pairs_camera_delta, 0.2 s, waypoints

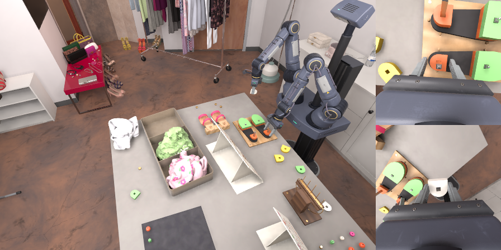R 502 -264 1665, 7 70 71, 35 -68 64, 46. L 578 47 1566, -26 75 61, -31 -66 68, 57. Base. Camera 1241, -7 -70 -71

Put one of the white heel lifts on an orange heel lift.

R: position x=-4 y=+25 z=-16 rotation rx=+0.3 ry=+3.2 rz=+3.2 grip=-10 | L: position x=-1 y=-20 z=-21 rotation rx=+0.0 ry=-0.1 rz=+0.1 | base forward=+0 left=+0 turn_left=+0.0
